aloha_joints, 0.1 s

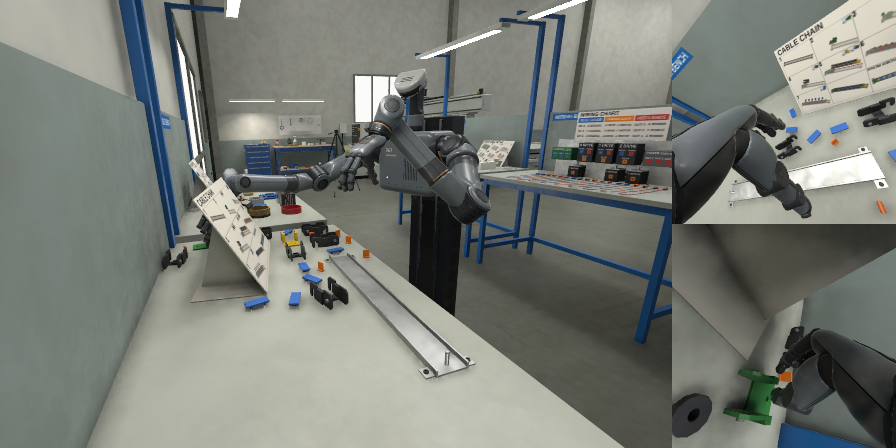R joints 58 23 -7 41 39 -51 -66, 830 -320 50, 44 -36 -82, 60 80 -3, 11, tips 16 27 124, 25 65 125, 6 44 75, -13 40 67. L joints 41 44 -11 129 45 -115 46, 530 204 267, 0 0 -100, -100 0 0, 96, tips 17 13 122, 29 -106 123, 6 -107 125, -18 -107 121. Torso joints 630. Base. Camera 1143 908 410, -58 -77 -27, -80 60 -3
[0.711, 0.767, -0.193, 2.256, 0.788, -2.002, 0.809, 1.00, 0.017, 0.013, 0.122, 0.029, -0.106, 0.123, 0.006, -0.107, 0.125, -0.018, -0.107, 0.121, 1.008, 0.403, -0.123, 0.708, 0.672, -0.892, -1.155, 0.11, 0.016, 0.027, 0.124, 0.025, 0.065, 0.125, 0.006, 0.044, 0.075, -0.013, 0.040, 0.067, 0.630, 0.000, 0.000, 0.000]

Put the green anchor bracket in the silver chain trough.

[0.711, 0.767, -0.193, 2.256, 0.788, -2.002, 0.808, 1.00, 0.017, 0.013, 0.122, 0.029, -0.106, 0.123, 0.006, -0.107, 0.125, -0.018, -0.107, 0.121, 1.011, 0.398, -0.125, 0.686, 0.678, -0.875, -1.166, 0.11, 0.016, 0.028, 0.124, 0.025, 0.065, 0.125, 0.006, 0.044, 0.075, -0.013, 0.040, 0.067, 0.630, 0.000, 0.000, 0.000]
